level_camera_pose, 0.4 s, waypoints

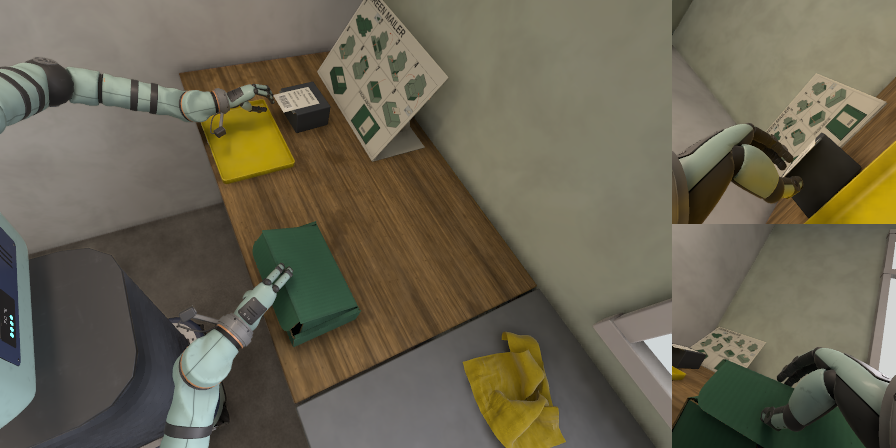R -32 657 265, 26 58 77, 64 -70 31, 37, tips 13 15 105, 18 64 106, 3 65 105. L -99 698 797, 67 65 36, -57 76 -31, 19, tips 13 -23 104, 18 -55 105, 3 -55 105. Base. Camera 1557, 12 85 51, 99 -14 0
R492664316526558577564430531037t500500500i500500500m500500500 L475674449567565536443576469019t500500500i500500500m500500500 B500500500

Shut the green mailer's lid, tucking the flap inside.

R492665317526558578564429531036t499500500m501497500 L476675449567565537443576469020i500501500
